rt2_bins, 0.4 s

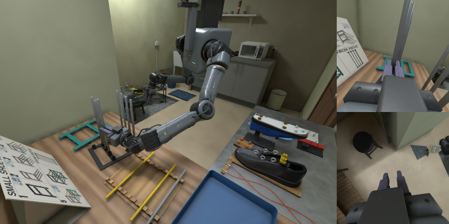R 352 -207 45, 29 0 -96, 21 -98 6, 24. L 679 309 174, 68 -73 0, -73 -68 0, 10. Base. Camera 585 985 644, -29 -81 -51, -95 32 3

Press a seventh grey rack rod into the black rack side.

0 128 128 128 128 128 128 190 128 128 121 128 128 128 255 128 128 128
